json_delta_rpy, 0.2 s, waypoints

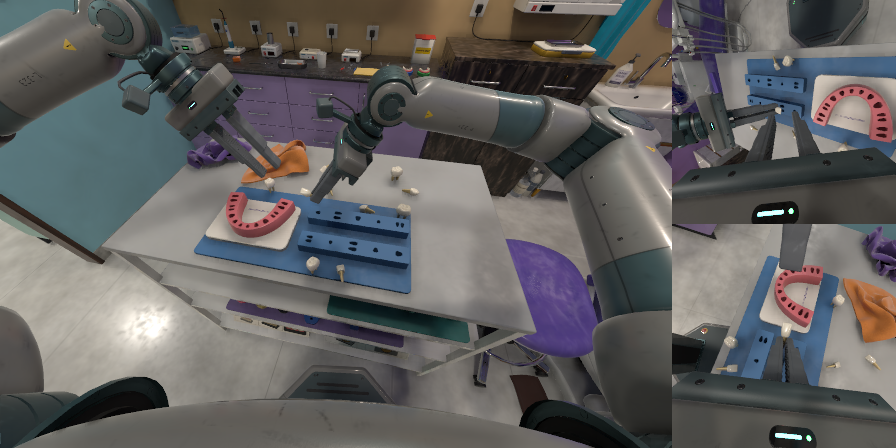R 522 67 145, 1 51 -86, 100 0 2, 6. L 511 163 235, 0 -54 -84, -3 84 -54, 30. Base. Camera 132 4 515, 63 3 -77, 5 -100 0

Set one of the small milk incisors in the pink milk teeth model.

{"right": {"position": {"x": -20.6, "y": -0.9, "z": 17.0}, "rotation": {"roll": 6.5, "pitch": 0.9, "yaw": 0.1}, "grip": 0.00}, "left": {"position": {"x": -8.8, "y": -40.7, "z": -29.7}, "rotation": {"roll": -9.2, "pitch": 0.5, "yaw": 0.5}}}
